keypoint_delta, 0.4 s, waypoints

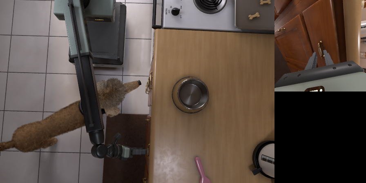R 35 1130 -221, 84 54 -11, 54 -84 -2, 28. Camera 1925, 1 100 10, 100 -1 0

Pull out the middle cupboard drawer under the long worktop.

R537510493485515502492520502
